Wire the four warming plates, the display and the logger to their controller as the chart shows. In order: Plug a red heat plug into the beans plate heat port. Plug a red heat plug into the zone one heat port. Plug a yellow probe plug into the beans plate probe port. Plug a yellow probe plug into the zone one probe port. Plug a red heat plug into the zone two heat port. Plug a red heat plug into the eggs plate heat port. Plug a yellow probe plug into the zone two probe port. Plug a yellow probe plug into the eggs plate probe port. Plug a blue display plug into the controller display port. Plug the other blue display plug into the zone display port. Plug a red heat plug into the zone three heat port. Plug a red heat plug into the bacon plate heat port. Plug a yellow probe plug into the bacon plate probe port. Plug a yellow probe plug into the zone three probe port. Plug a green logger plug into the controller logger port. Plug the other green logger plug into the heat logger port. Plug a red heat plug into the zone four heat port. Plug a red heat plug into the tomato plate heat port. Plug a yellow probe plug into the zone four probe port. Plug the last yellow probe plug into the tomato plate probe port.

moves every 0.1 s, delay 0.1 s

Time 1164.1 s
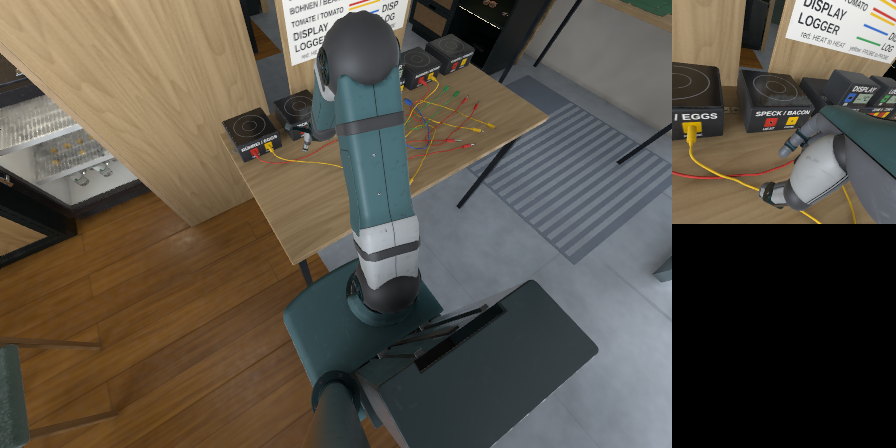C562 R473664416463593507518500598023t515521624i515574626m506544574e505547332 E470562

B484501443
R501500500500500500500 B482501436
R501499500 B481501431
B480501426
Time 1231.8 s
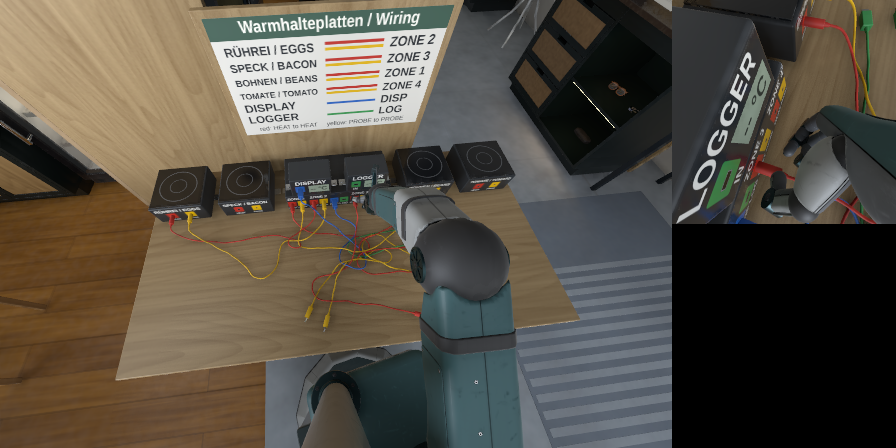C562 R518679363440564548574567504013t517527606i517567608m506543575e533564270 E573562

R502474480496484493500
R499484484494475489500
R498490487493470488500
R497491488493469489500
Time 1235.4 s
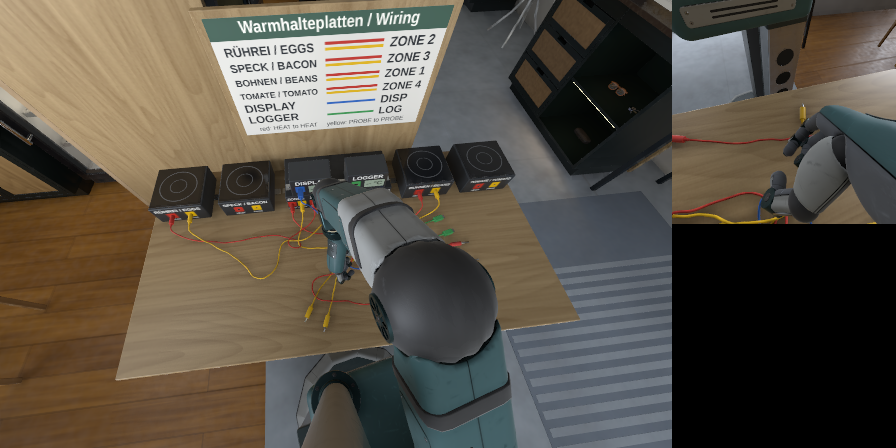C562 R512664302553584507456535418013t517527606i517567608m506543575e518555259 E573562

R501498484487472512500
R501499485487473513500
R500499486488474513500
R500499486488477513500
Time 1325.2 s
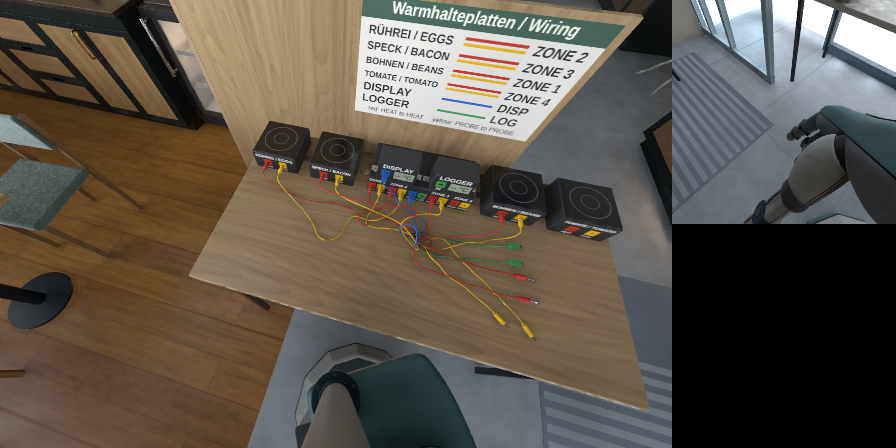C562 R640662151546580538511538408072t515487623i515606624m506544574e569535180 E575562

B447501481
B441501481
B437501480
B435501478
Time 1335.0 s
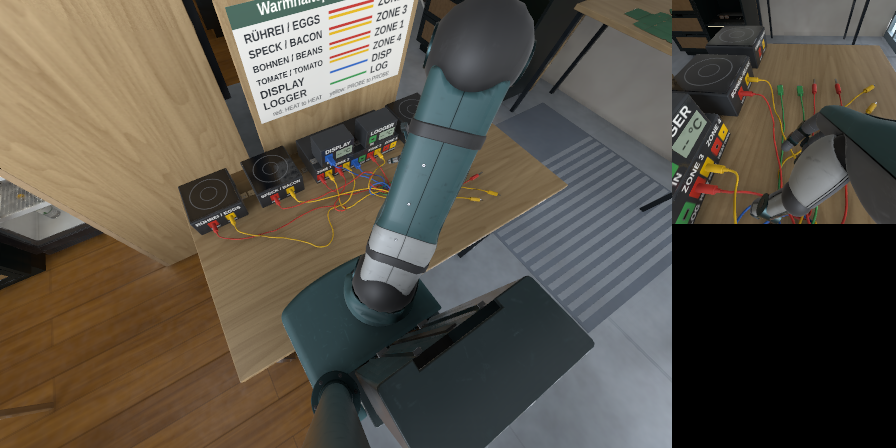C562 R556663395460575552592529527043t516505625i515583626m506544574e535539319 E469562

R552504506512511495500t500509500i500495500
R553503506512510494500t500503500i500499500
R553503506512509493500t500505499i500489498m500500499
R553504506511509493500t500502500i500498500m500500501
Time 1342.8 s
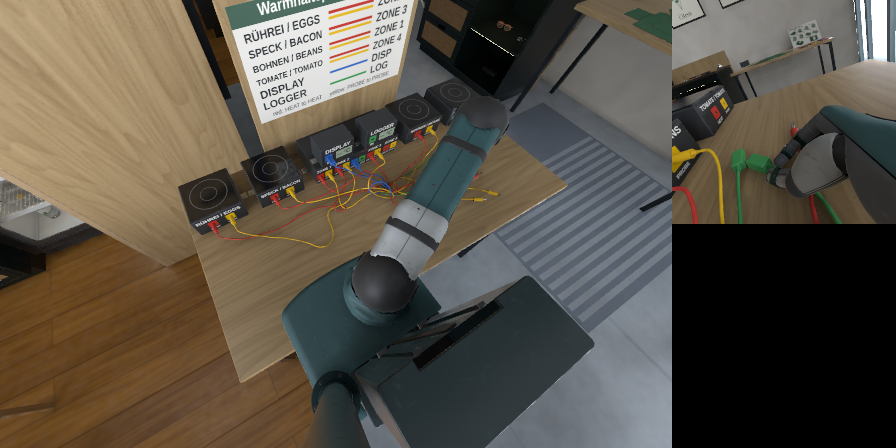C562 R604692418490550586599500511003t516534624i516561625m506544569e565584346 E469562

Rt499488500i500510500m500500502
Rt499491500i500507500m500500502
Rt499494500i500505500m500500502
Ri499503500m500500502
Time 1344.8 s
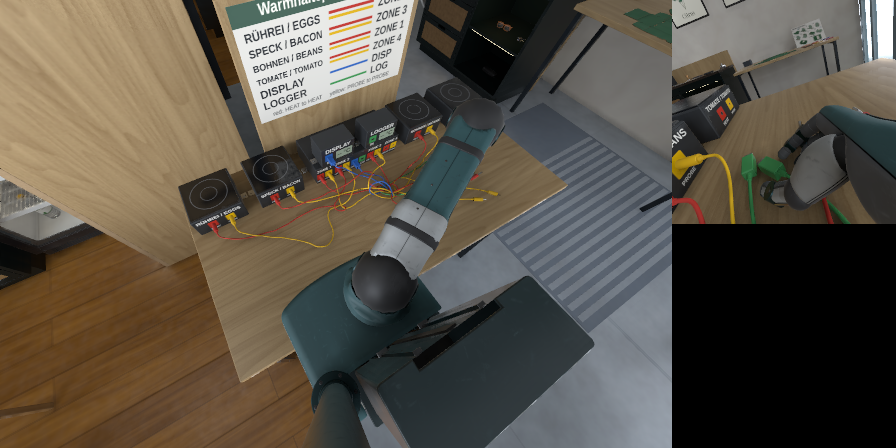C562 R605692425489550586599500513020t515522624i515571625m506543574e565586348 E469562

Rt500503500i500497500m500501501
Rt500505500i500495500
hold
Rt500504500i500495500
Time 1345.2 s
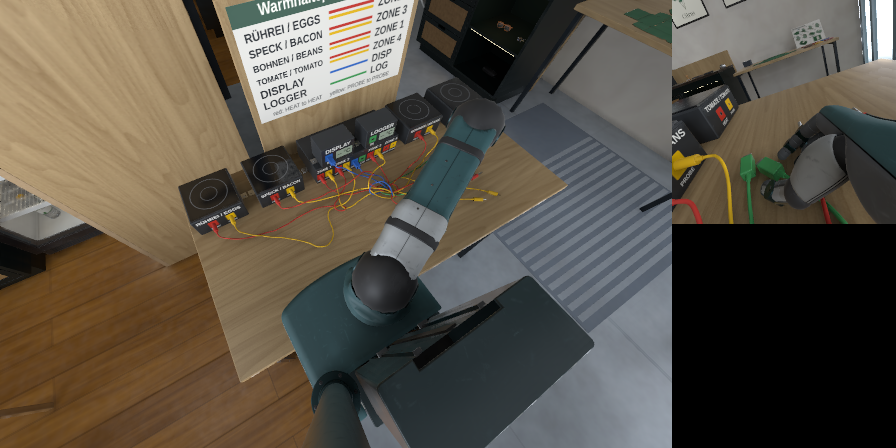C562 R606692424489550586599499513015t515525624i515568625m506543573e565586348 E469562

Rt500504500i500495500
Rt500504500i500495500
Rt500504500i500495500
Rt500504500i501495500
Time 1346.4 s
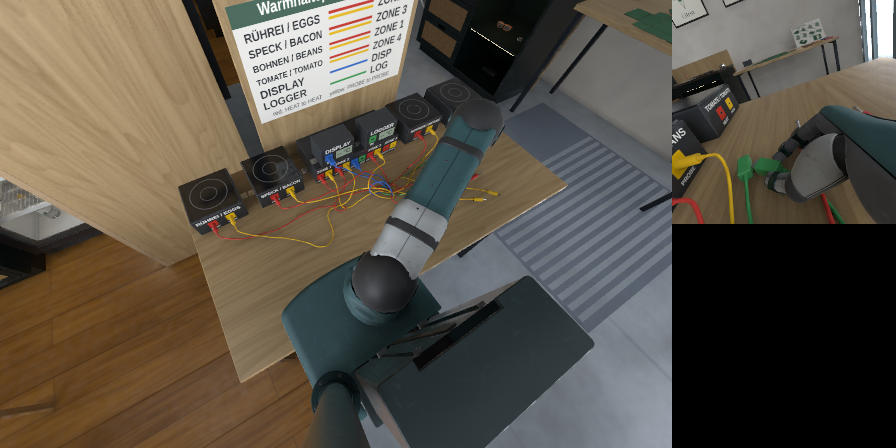C562 R605692425489550586599500513004t516533624i520560626m506543569e565586348 E469562

hold
Rm500500497
hold
hold
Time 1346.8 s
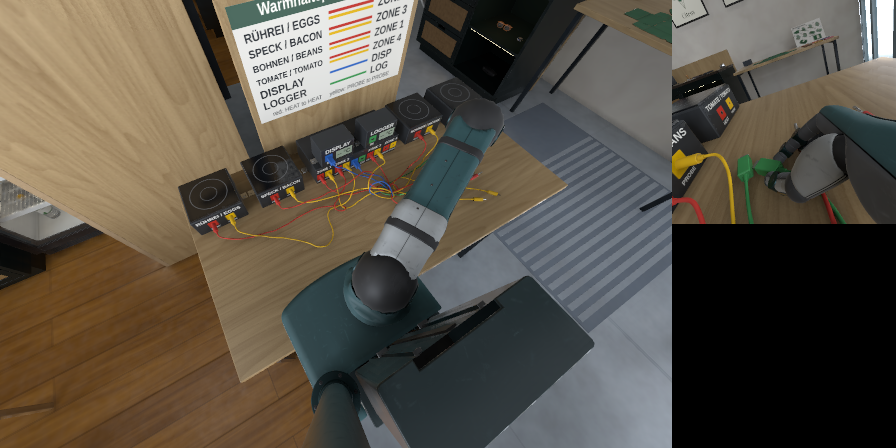C562 R605692425489550586599500513003t516533624i518560626m506544566e565586348 E469562

Rm500501498
hold
R500501498
R500499495
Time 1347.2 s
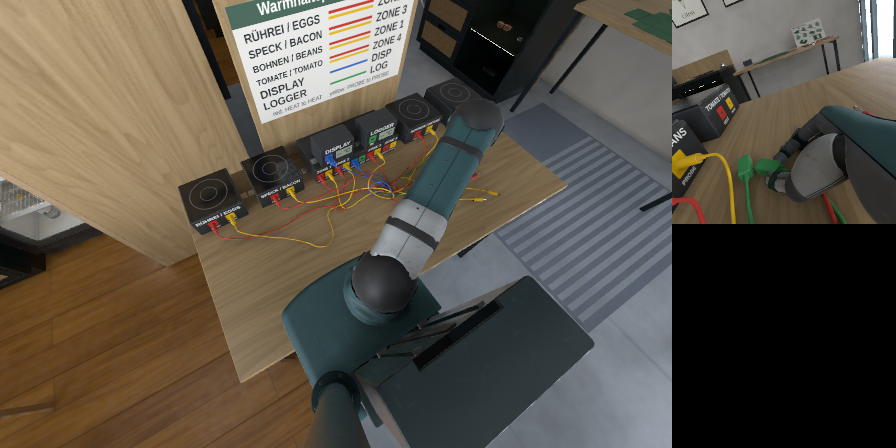C562 R605692425489550586599500513004t516533624i518560626m506545563e565586348 E469562

R499498491
R498499489500501500500t501515495i501482493
R498500490t501509498i500488496m500501499
R498500491t502507499i500490497
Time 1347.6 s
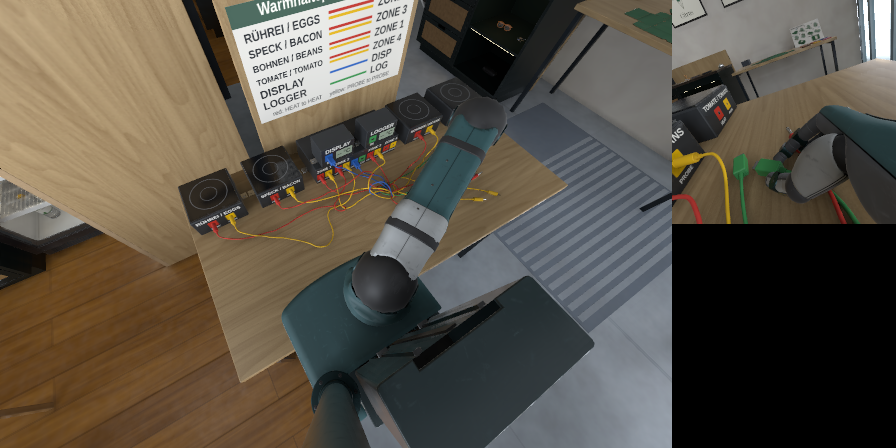C562 R605691421490550586599500512004t514533624i517560626m506545563e565585347 E469562

R499500494
R499500497t501509498
R500500499500500500500t501507498i501492497m500499501
R500500500t501501499i500499499m500499505
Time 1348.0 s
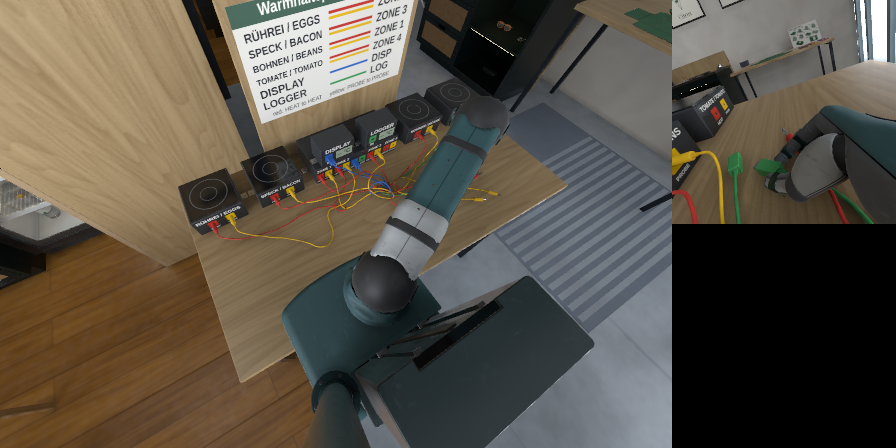C562 R604691419490550586599500511006t515532624i516560626m506545562e565584346 E469562

Rt500495500i499506500m500498509
Rt500493500i499508500m500499509
Rt500493500i499508500
Ri500504500m500500503
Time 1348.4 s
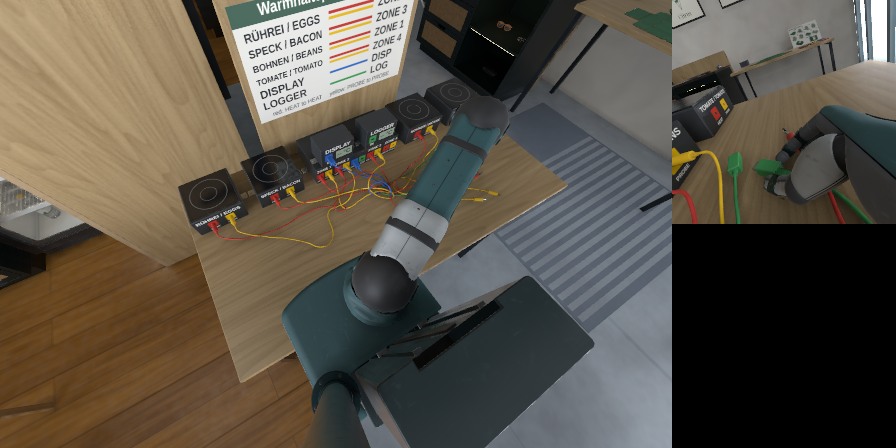C562 R604692419490550586599500511011t515528624i515565626m506543570e565584346 E469562

Rt500499500m500500503
hold
Rm500501502
hold
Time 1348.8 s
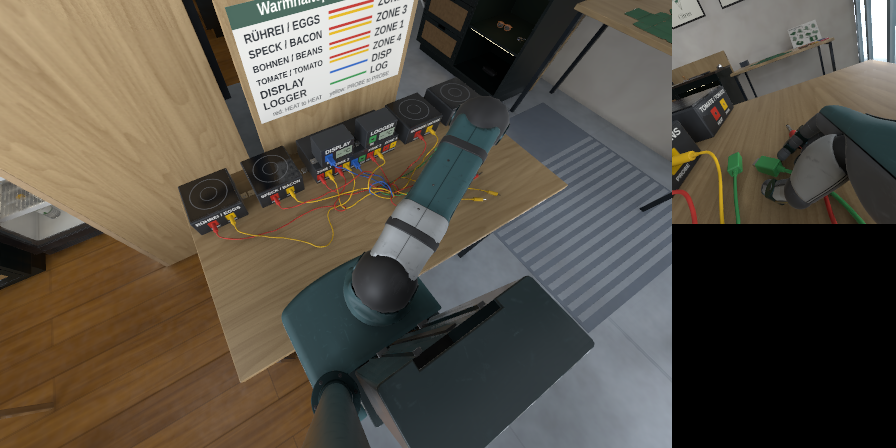C562 R604691419490550586599500511017t515525624i515569626m506543574e565584346 E469562

hold
hold
hold
R502500504
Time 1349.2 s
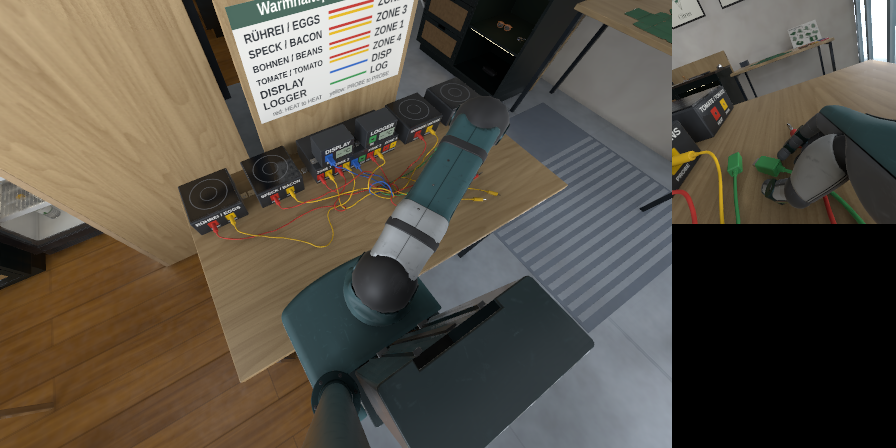C562 R604691419490550586599500511017t515525624i515569626m506544575e565584346 E469562

R504501508
R503502508
R503503506m500500499
R502504503
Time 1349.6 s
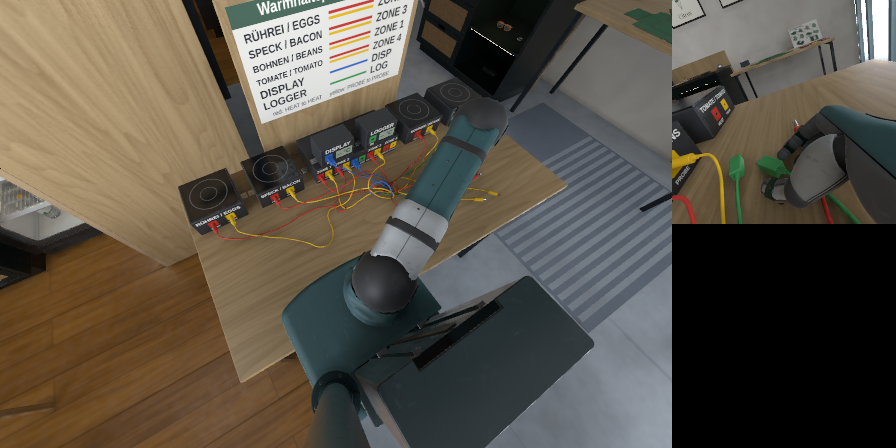C562 R606692422490550586599500511017t516525624i515569626m506544575e565586347 E469562

Rt499500500
R500503501i499500500
Rt498505500i499495500
Rt499505500
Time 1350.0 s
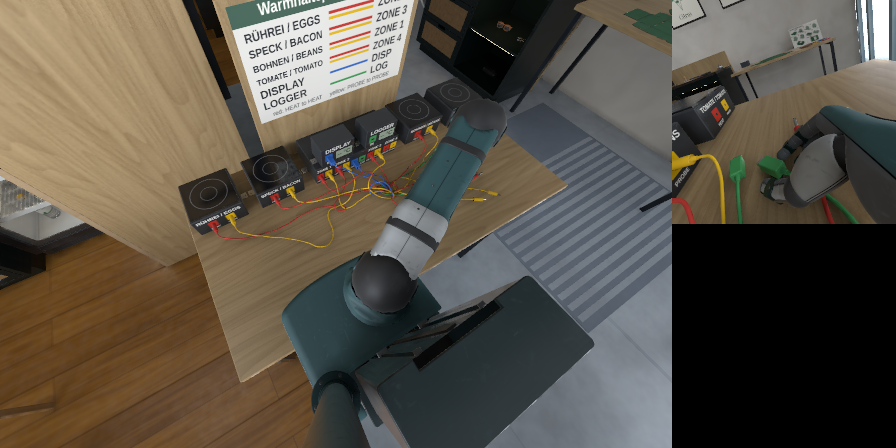C562 R606692422490550586599500511016t516524624i516568625m506544574e566586347 E469562

Rt499505500i500495500
Rt499505500i500493500
Rt499505500i500493500
Rt499505500i500492500
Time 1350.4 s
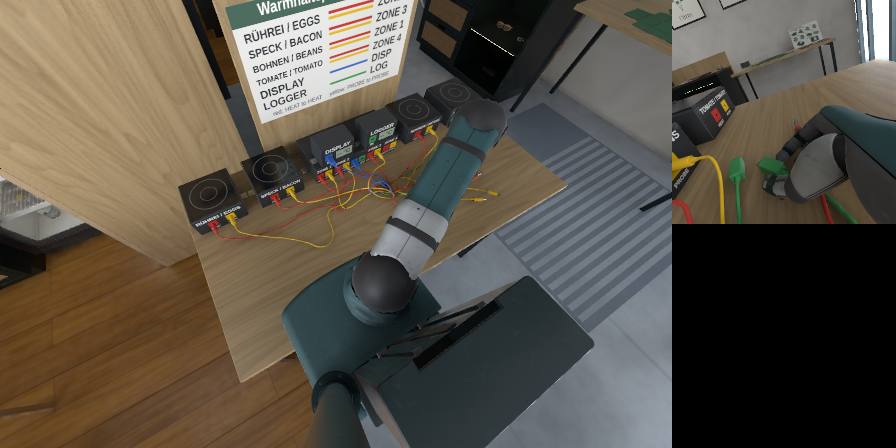C562 R606692422490550586599500511010t516529625i516565626m506544574e566586347 E469562

Rt499503500i500493499
Rt500509497i502488496m500500499
Rt501517495i503480493m500500497
Rt501523492i504475490
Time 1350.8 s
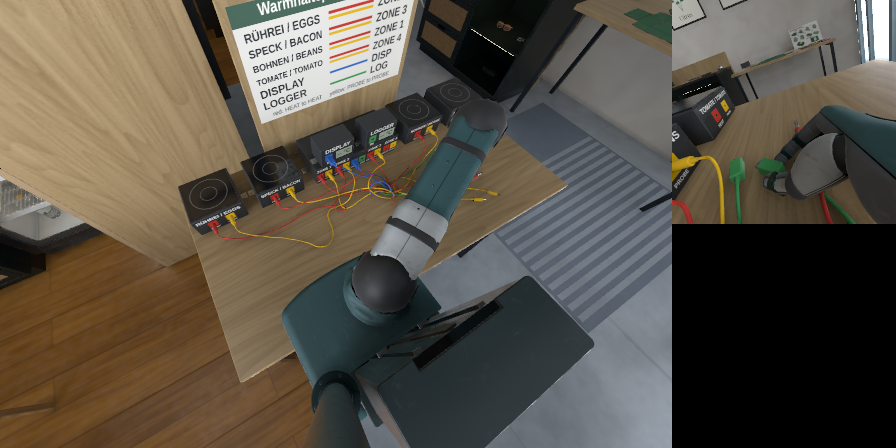C562 R606692422490550586599500511006t516532625i516561627m506544574e566586347 E469562

Rm500500497
Rm500500497
Rm500500497
hold
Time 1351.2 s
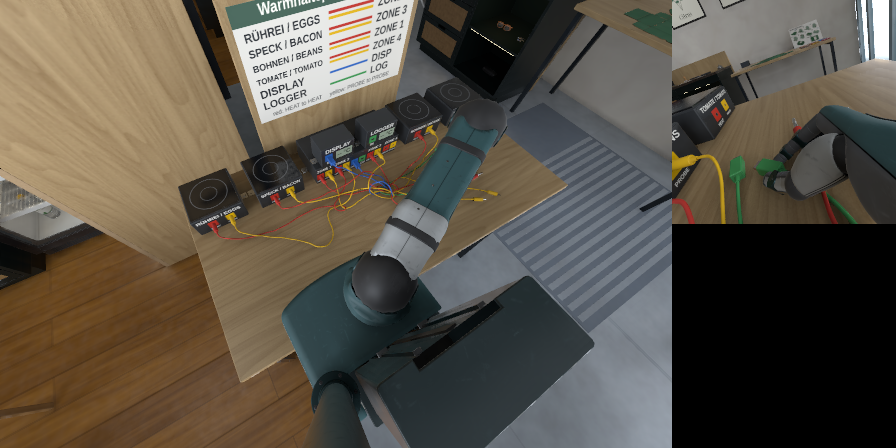C562 R606692422490550586599500511004t517533625i516559626m506544570e566586347 E469562

Rm500500497
hold
hold
Rm500500497
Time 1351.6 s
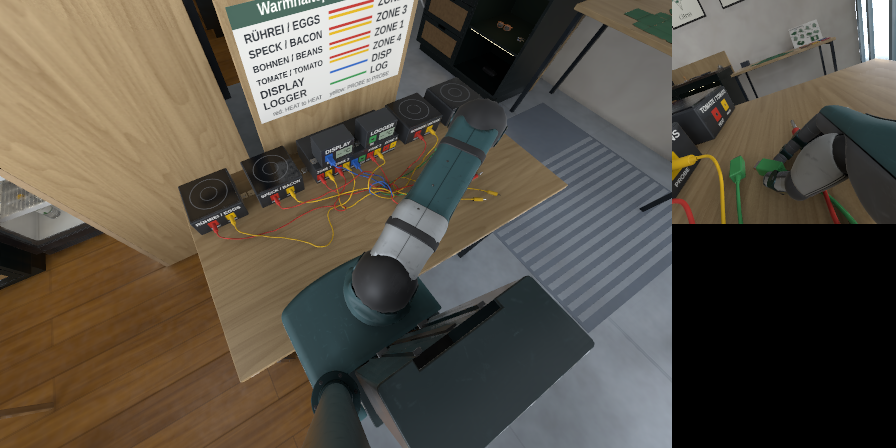C562 R606692422490550586599500511004t517533625i517559626m506544567e566586347 E469562

hold
hold
Rm500501498
hold
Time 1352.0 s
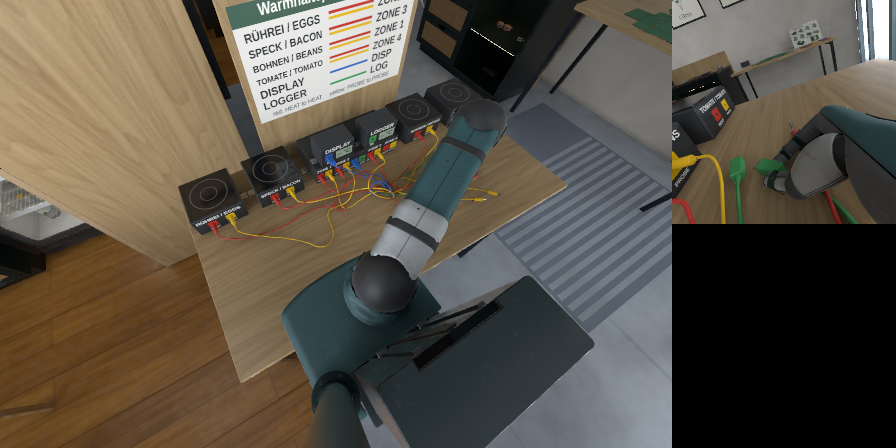C562 R606692422490550586599500511004t517533625i517559626m506544564e566586347 E469562

R499499500
R499491500
R497482499t501519493i503479492
R494477497500499500500t501513496i502485495
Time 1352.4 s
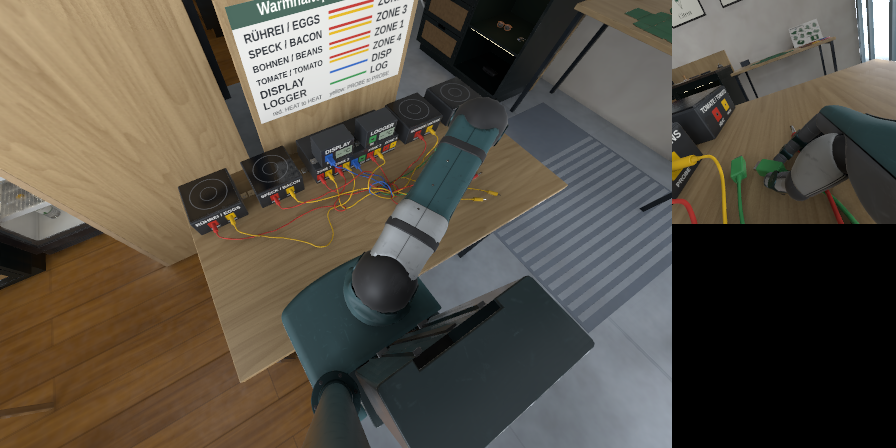C562 R606689422490550586599500511004t515533625i517559626m506545563e564582346 E469562

R488477495t501511497i501487496
R481479492500498500500
R475482490500497500500
R470487489500496500500t502513497i502485495
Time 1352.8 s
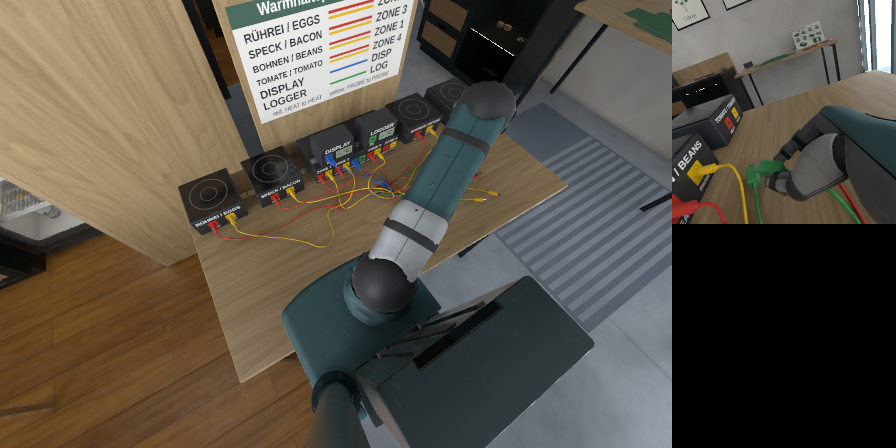C562 R601681419488550586599500513005t514533625i516560627m506545563e562574344 E469562

R465491490500496500500t502515496i502483494
R462494490500495500500t502517495i502481493
R460495490500494500500t503519494i503479492
R459495490501494500500t503521493i504477491
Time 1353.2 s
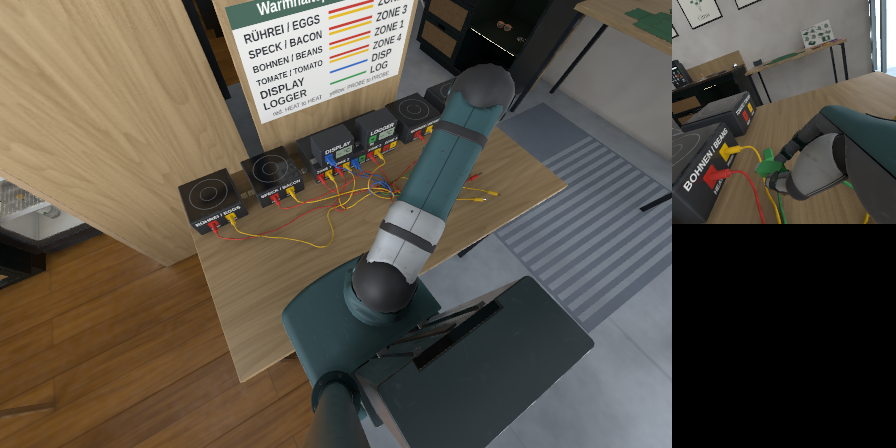C562 R586676414483551585598500519005t514533625i515560627m506545563e556567343 E469562

R459496490501494500500t503522492i504476490
R460497491500493500500
R461498491500493500500
R462498491500493501500
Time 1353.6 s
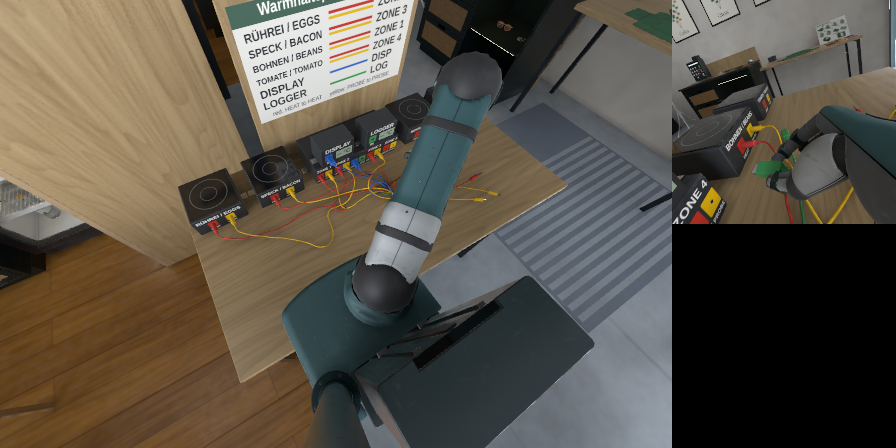C562 R567674409475550583596500530002t511535624i522559627m506545563e547563344 E469562

R462499492500493501500t508520493
R463500493500493500500
R464501493500493500500t510517494i497479491
R466501494500493500500t506512497i496485494
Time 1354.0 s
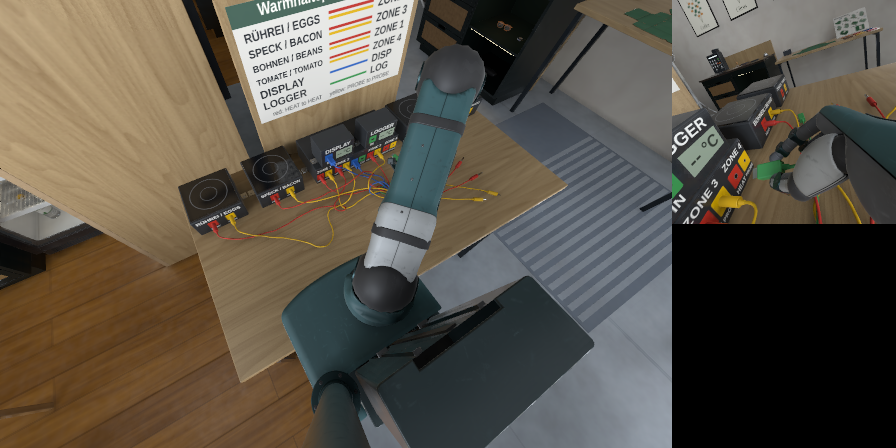C562 R551674405466550580592500539001t510535624i522558627m506545563e540562346 E469562

R467503495500493500500t506509498i497488496
R469504496501493500500
R472504497501494500500
R478504498500495500500
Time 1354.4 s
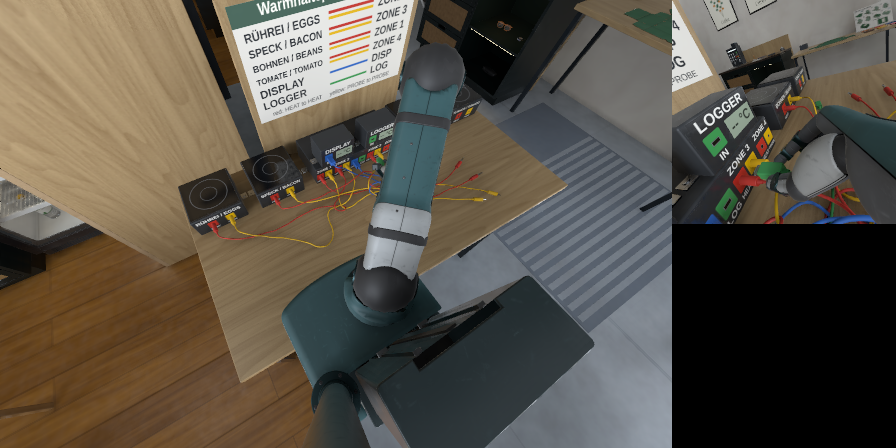C562 R538675403459550576588499547005t512532625i516559627m506545563e535563348 E469562

R485502499500496500500
R492501500
hold
hold
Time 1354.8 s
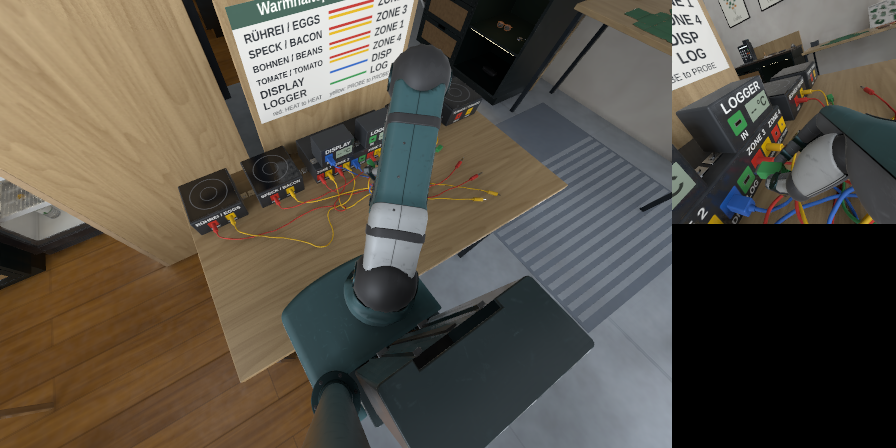C562 R532676402455550574585499552005t513532625i515559627m506545563e532565349 E469562

hold
R499505503500500502500
R498510507499501504500
R498513509499502506500
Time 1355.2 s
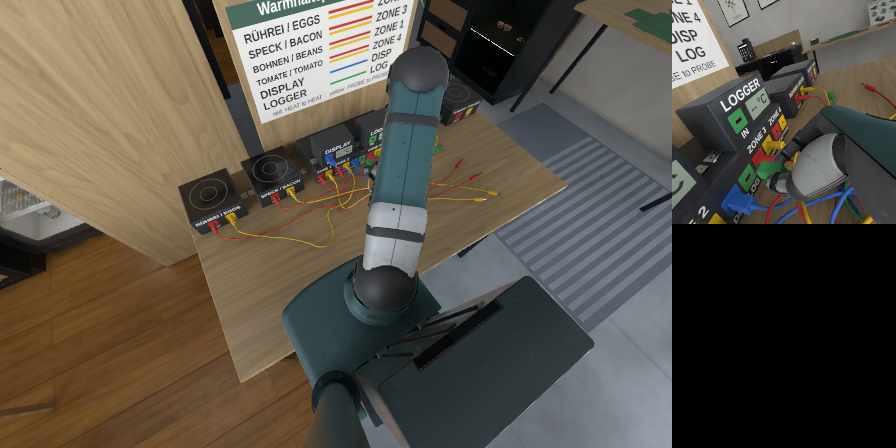C562 R531678404454549574586502551005t513532625i515559627m506545563e531567351 E469562

R498514509499502506500
R497512508499501504500
R497509507500500502500
R498505504500500501500t501512497i502487496
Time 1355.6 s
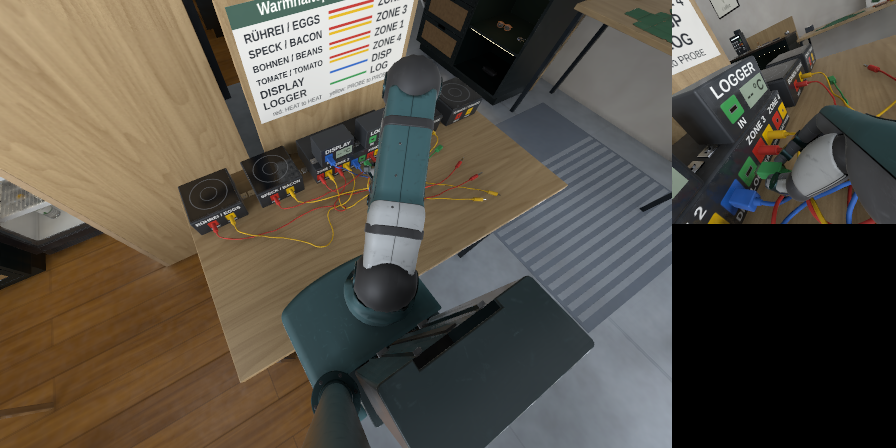C562 R530683407452547574586508550005t513532625i515559627m506545563e531570353 E469562

hold
hold
hold
hold
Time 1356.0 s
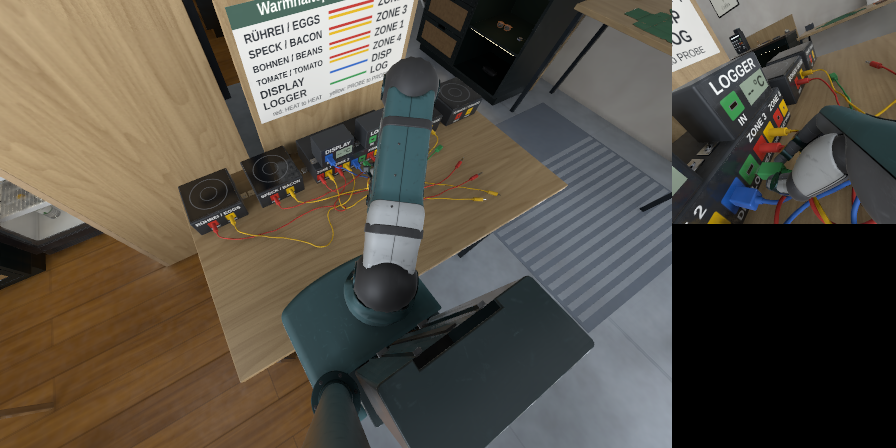C562 R529684408452546574586509550005t512532625i515559627m506545563e531572354 E469562

R500500501500501502500
R500499502500501503500
R499499503499501503500
R498500505
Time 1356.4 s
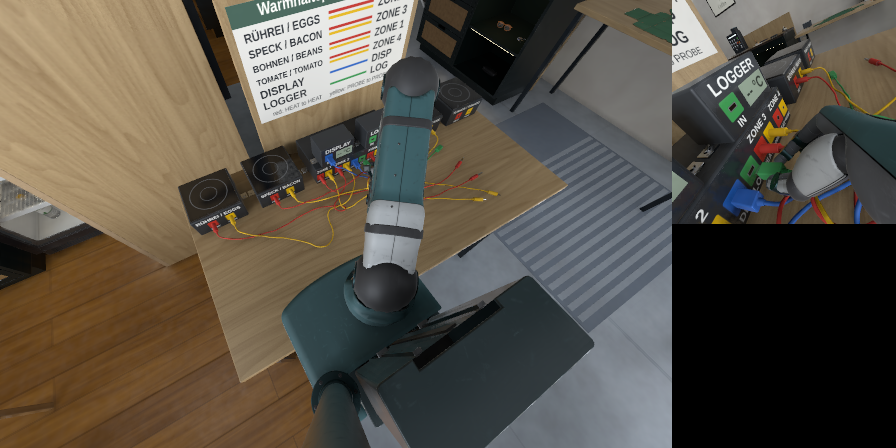C562 R529684408451545575586511549005t512532625i515559627m506545563e530572354 E469562

R498500505500500501500
R498500505t504512497
R498500503
hold
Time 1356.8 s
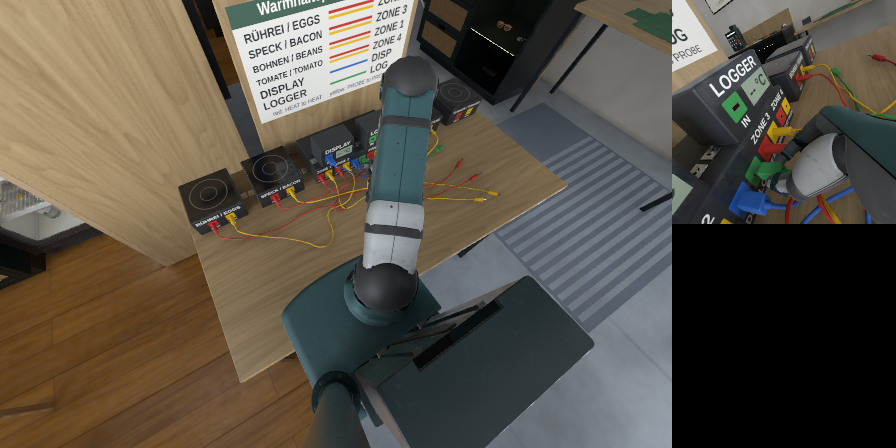C562 R528684410450544575586513549005t513532625i515559627m506545563e530571354 E469562

R500500500500500500500
hold
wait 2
R499501500500499499500
R498502500500499498500
